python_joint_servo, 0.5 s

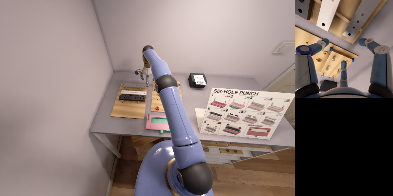R joints -18 65 0 34 1 81 18, 674 204 85, 0 0 -100, 100 0 0, 84, tips 0 -50 147, 43 25 147, -43 25 147. Torso joints 595. Base. Head 5 52. Camera 15 157 702, 62 5 -78, 8 -100 0
arm.servo_j([-0.323, 1.141, -0.009, 0.590, 0.009, 1.408, 0.318])
arm.gripper.move(0.084)
arm.move_thumb(0.000, -0.050, 0.147)
arm.move_index(0.043, 0.025, 0.147)
arm.move_middle(-0.043, 0.025, 0.147)
torso.move(0.595)
base.move(0.000, 0.000, 0.000)
head.move(0.079, 0.902)

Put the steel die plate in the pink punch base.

arm.servo_j([-0.321, 1.139, -0.008, 0.593, 0.010, 1.406, 0.316])
arm.gripper.move(0.085)
arm.move_thumb(0.000, -0.051, 0.147)
arm.move_index(0.044, 0.025, 0.147)
arm.move_middle(-0.044, 0.025, 0.147)
base.move(0.006, 0.091, -0.004)
head.move(0.079, 0.900)
